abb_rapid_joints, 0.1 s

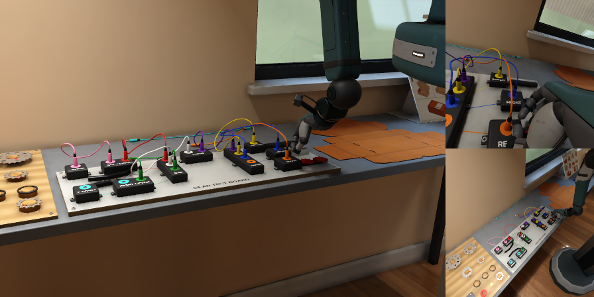R joints 62 69 126 -58 37, 288 -354 55, 41 0 -91, 0 -100 0, 4, tips 17 33 105, 18 60 107, 7 44 67. Torso joints 823. Base. Camera 386 794 426, 7 -95 -31, -100 -8 2
MoveAbsJ [61.6,69.4,125.8,-58.2,36.7], vmax, fine, tool0;
g_MoveTo 4.2;
Set_thumb [17.0,32.8,105.4];
Set_index [18.1,60.3,107.5];
Set_middle [6.5,43.6,66.6];
Set_torso [823.1];
Set_base [0.0,0.0,0.0];

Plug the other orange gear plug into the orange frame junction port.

MoveAbsJ [61.8,69.2,125.9,-58.1,36.6], vmax, fine, tool0;
g_MoveTo 4.4;
Set_thumb [18.1,32.1,106.4];
Set_index [17.9,61.7,107.5];
Set_middle [6.5,43.7,72.4];
Set_base [0.1,0.0,0.0];
